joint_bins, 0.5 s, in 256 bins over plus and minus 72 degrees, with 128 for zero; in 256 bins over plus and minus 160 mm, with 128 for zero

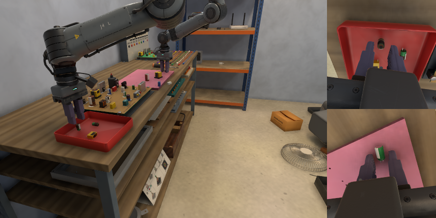R joints -9 5 14 81 -23 -71 101, 342 -347 786, 1 0 -100, -100 4 -1, 25. L joints -16 14 26 86 -56 -66 32, 273 438 817, 1 0 -100, 2 -100 0, 26. Torso joints 626. Base. Camera -276 832 1127, 43 -80 -43, -89 -46 -3

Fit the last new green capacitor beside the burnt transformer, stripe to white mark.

128 128 128 128 128 128 128 1 129 124 135 133 116 122 133 72 128 128 128 128
